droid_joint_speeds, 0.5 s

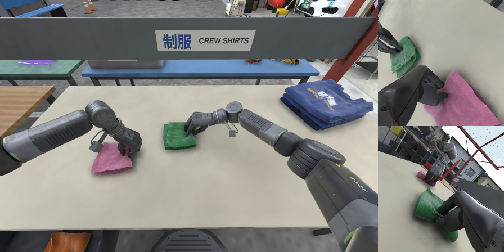R joints 63 24 -72 59 135 -57 -90, 534 -1 825, 0 53 -85, -4 85 53, 4, tips 16 33 124, 22 53 126, 4 53 126, -13 46 121, -28 49 110. L joints 67 55 -75 104 83 -76 -41, 422 254 824, 0 39 -92, -6 92 39, 5, tips 15 -30 125, 21 -50 126, 3 -50 126, -12 -48 122, -27 -49 109. Torso joints 273. Base. Head 0 45. Camera 101 1 1361, 66 0 -75, 0 -100 0

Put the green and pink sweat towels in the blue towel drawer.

[0.14, 0.06, -0.07, 0.21, -0.11, 0.11, 0.29, 1.00, 0.000, 0.000, 0.000, 0.000, 0.000, 0.000, 0.000, 0.000, 0.000, 0.000, 0.000, 0.000, 0.000, 0.000, 0.000, 0.14, 0.04, 0.00, 0.05, 0.10, -0.13, 0.01, 1.00, 0.000, 0.000, 0.000, 0.000, 0.000, 0.000, 0.000, 0.000, 0.000, 0.000, 0.000, 0.000, 0.000, 0.000, 0.000, 0.000, 0.000, 0.000, 0.000, 0.00, 0.00]
